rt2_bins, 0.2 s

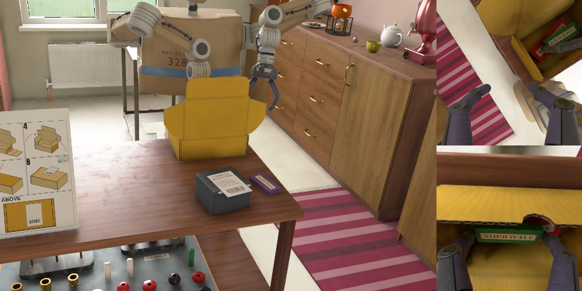R 436 -9 833, 39 4 -92, -11 99 0, 107, tips 0 -64 146, 0 60 147. L 384 198 938, 28 -12 -95, -40 -91 0, 66, tips 0 41 146, 0 -41 147. Base. Camera 1789 -274 1497, -87 21 -44, 20 98 6

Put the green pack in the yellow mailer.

0 128 128 128 128 128 128 67 128 122 128 128 137 128 128 128 128 128 128 128 122 128 128 128 128 128 128 128 128 128
